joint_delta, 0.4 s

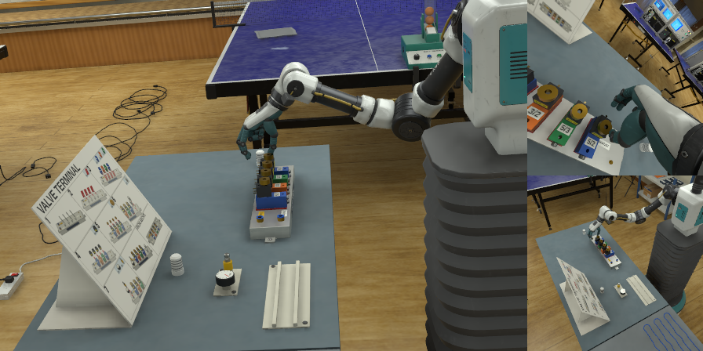R joints 22 29 95 28 -77 2, 545 -396 112, 1 -1 -100, 100 0 1, 43, tips 5 21 123, 24 79 125, 7 80 125, -10 40 66, -21 39 60. Torso joints 372. Base. Camera 369 1517 795, 8 -93 -36, -99 -6 -9

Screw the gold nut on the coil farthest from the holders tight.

R456518553513496533510t512491502i500500500m500500500r500500500l500500500 B500500500
